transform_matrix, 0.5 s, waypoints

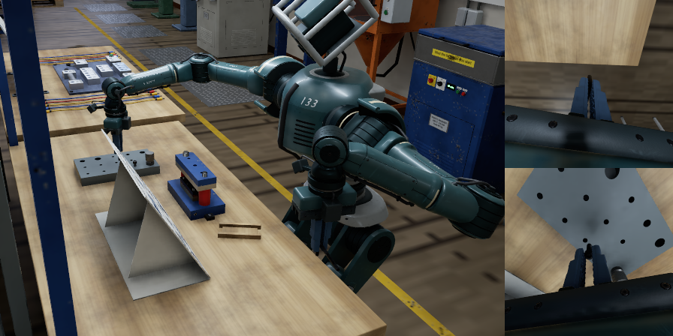R 487 -504 98, 0 -1 -100, -49 -87 0, 12. L 287 401 239, -1 -1 -100, -99 16 0, 5. Base. Camera 792 1107 809, -40 -81 -43, -90 43 4
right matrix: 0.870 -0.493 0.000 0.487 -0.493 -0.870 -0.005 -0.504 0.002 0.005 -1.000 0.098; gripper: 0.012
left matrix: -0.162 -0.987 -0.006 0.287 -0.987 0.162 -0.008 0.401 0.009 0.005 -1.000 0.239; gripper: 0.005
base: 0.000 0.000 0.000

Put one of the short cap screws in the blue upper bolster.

right matrix: 0.870 -0.493 0.000 0.486 -0.493 -0.870 -0.004 -0.505 0.002 0.003 -1.000 0.098; gripper: 0.000
left matrix: -0.162 -0.987 -0.005 0.287 -0.987 0.162 -0.006 0.400 0.007 0.004 -1.000 0.240; gripper: 0.000
base: -0.023 -0.058 -0.002
